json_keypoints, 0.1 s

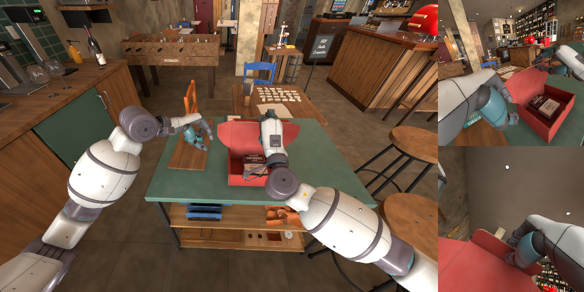R 766 -11 1049, 94 20 -26, 25 6 96, 1, tips 22 46 153, 34 68 156, 6 68 154. L 662 184 994, 16 -48 -86, -95 18 -27, 16, tips 22 -33 153, 23 -83 155, 9 -55 93. Head 15 42. Camera 214 21 1404, 71 19 -68, 25 -97 0
{"right": {"points": [652.5, -34.8, 1080.0, 763.0, -11.3, 1038.2, 768.5, -9.9, 1058.9], "thumb": [22.4, 46.2, 152.9], "index": [33.6, 67.8, 155.7], "middle": [6.2, 68.3, 153.5]}, "left": {"points": [643.2, 241.2, 1097.8, 645.3, 186.7, 989.5, 679.0, 180.4, 999.2], "thumb": [21.6, -32.7, 152.9], "index": [22.7, -82.9, 155.1], "middle": [8.7, -54.6, 92.8]}, "head": [0.253, 0.742]}

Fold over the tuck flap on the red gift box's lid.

{"right": {"points": [648.5, -35.1, 1108.2, 750.2, -13.3, 1046.5, 761.7, -10.6, 1073.4], "thumb": [22.4, 41.2, 152.9], "index": [33.6, 73.8, 155.7], "middle": [6.2, 73.3, 153.5]}, "left": {"points": [650.5, 251.0, 1099.6, 653.0, 190.9, 994.3, 687.0, 187.2, 1003.1], "thumb": [21.4, -32.2, 153.0], "index": [22.4, -83.0, 155.1], "middle": [8.0, -54.8, 93.1]}}
